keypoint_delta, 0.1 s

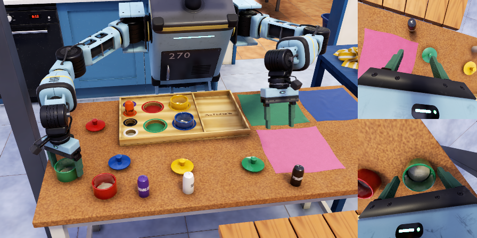R -370 801 878, 0 100 0, -90 0 43, 98. L 333 674 952, 6 90 -42, -99 0 -15, 69. Base. Camera 838, 0 57 82, 100 0 0

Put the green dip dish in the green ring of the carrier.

R500501500496500502505500498 L500500500
